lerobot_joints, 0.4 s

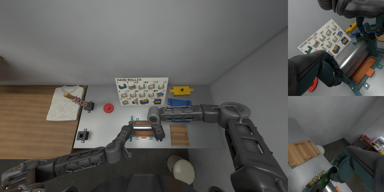R joints 58 30 -105 109 86 -88 -117, 222 -106 977, -1 0 -100, -94 -35 1, 28, tips 15 25 124, 24 67 126, 6 68 126, -10 40 66. L joints 0 53 -73 135 -21 -67 69, 224 105 976, 0 -1 -100, -95 30 0, 28, tips 15 -25 125, 24 -68 126, 7 -68 126, -10 -40 66. Torso joints 584. Base. Head 0 69. Camera 216 0 1722, 36 0 -93, 0 -100 0
{"right_j1.pos": 58.2, "right_j2.pos": 30.2, "right_j3.pos": -105.2, "right_j4.pos": 109.4, "right_j5.pos": 86.4, "right_j6.pos": -88.1, "right_j7.pos": -117.5, "right_grip.pos": 29, "right_thumb_x.pos": 15.2, "right_thumb_y.pos": 25.3, "right_thumb_z.pos": 124.5, "right_index_x.pos": 24.0, "right_index_y.pos": 67.4, "right_index_z.pos": 125.6, "right_middle_x.pos": 6.1, "right_middle_y.pos": 68.5, "right_middle_z.pos": 125.5, "right_ring_x.pos": -9.8, "right_ring_y.pos": 40.1, "right_ring_z.pos": 65.6, "left_j1.pos": -0.2, "left_j2.pos": 52.8, "left_j3.pos": -72.6, "left_j4.pos": 135.1, "left_j5.pos": -20.9, "left_j6.pos": -67.0, "left_j7.pos": 69.3, "left_grip.pos": 29, "left_thumb_x.pos": 14.9, "left_thumb_y.pos": -25.3, "left_thumb_z.pos": 124.6, "left_index_x.pos": 24.1, "left_index_y.pos": -68.2, "left_index_z.pos": 125.5, "left_middle_x.pos": 6.6, "left_middle_y.pos": -67.6, "left_middle_z.pos": 125.7, "left_ring_x.pos": -10.0, "left_ring_y.pos": -40.4, "left_ring_z.pos": 65.9, "t1.pos": 584.4, "forward.pos": 0.0, "left.pos": 0.0, "turn_left.pos": 0.0, "pan.pos": 0.0, "tilt.pos": 68.8}

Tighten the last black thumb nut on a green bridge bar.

{"right_j1.pos": 63.6, "right_j2.pos": 17.7, "right_j3.pos": -116.4, "right_j4.pos": 110.2, "right_j5.pos": 76.0, "right_j6.pos": -99.3, "right_j7.pos": -141.1, "right_grip.pos": 29, "right_thumb_x.pos": 15.2, "right_thumb_y.pos": 25.0, "right_thumb_z.pos": 124.4, "right_index_x.pos": 24.3, "right_index_y.pos": 68.1, "right_index_z.pos": 125.6, "right_middle_x.pos": 6.1, "right_middle_y.pos": 69.3, "right_middle_z.pos": 125.8, "right_ring_x.pos": -9.8, "right_ring_y.pos": 40.0, "right_ring_z.pos": 65.2, "left_j1.pos": -9.9, "left_j2.pos": 33.3, "left_j3.pos": -66.1, "left_j4.pos": 128.3, "left_j5.pos": -34.0, "left_j6.pos": -97.5, "left_j7.pos": 93.3, "left_grip.pos": 29, "left_thumb_x.pos": 15.0, "left_thumb_y.pos": -25.4, "left_thumb_z.pos": 124.6, "left_index_x.pos": 24.1, "left_index_y.pos": -68.1, "left_index_z.pos": 125.5, "left_middle_x.pos": 6.6, "left_middle_y.pos": -67.5, "left_middle_z.pos": 125.7, "left_ring_x.pos": -10.0, "left_ring_y.pos": -40.4, "left_ring_z.pos": 66.0, "t1.pos": 584.5, "forward.pos": 0.0, "left.pos": 0.0, "turn_left.pos": 0.0, "pan.pos": 0.1, "tilt.pos": 68.8}
